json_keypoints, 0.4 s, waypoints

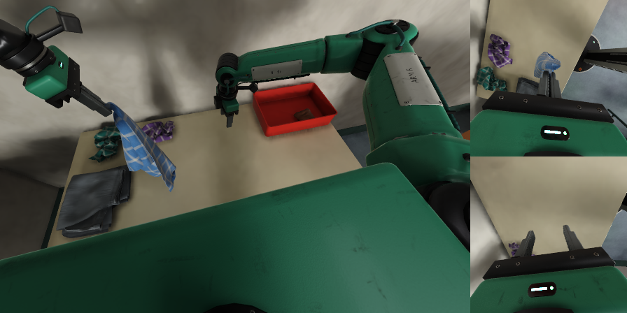R 577 -94 310, 6 7 -100, -99 -12 -7, 60. L 482 221 520, 5 -23 -97, -98 -20 0, 3. Base. Head -14 60. Camera 121 -16 800, 48 -12 -87, -25 -97 0
{"right": {"points": [569.7, -102.6, 429.1, 616.4, -89.4, 312.3, 537.1, -99.0, 306.9]}, "left": {"points": [475.4, 248.1, 636.2, 470.5, 218.4, 519.5, 492.5, 222.9, 519.6]}, "base": [0.0, 0.0, 0.000], "head": [-0.249, 1.049]}

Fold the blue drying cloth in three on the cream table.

{"right": {"points": [574.8, -111.2, 427.8, 617.9, -86.3, 311.5, 538.7, -97.3, 307.3]}, "left": {"points": [479.5, 236.9, 635.7, 467.7, 212.1, 518.2, 492.0, 211.3, 518.5]}, "base": [-0.1, 0.0, 0.000]}
